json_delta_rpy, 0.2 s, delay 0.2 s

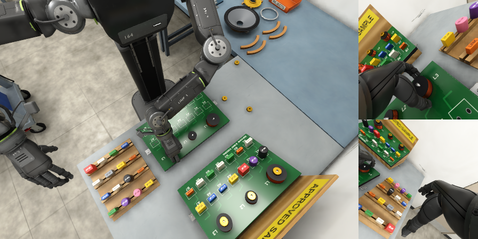R 455 -411 245, 0 0 -100, 99 14 0, 81, tips 13 -10 103, 18 89 104, 3 90 105, -11 90 102, -24 88 86. L 538 -125 21, 0 1 -100, -100 -5 0, 61, tips 13 -2 105, 20 -76 105, 6 -76 105, -8 -34 55, -18 -33 49. Base. Camera 658 -136 702, -32 15 -94, 48 88 -2

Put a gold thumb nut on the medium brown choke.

{"left": {"position": {"x": -2.0, "y": 7.5, "z": 18.9}, "rotation": {"roll": -0.1, "pitch": -0.2, "yaw": -2.1}, "grip": 0.67, "thumb": {"thumb_x": 0.1, "thumb_y": -5.9, "thumb_z": 0.0}, "index": {"index_x": 0.1, "index_y": 6.4, "index_z": 0.0}, "middle": {"middle_x": 0.0, "middle_y": 6.9, "middle_z": 0.0}}}
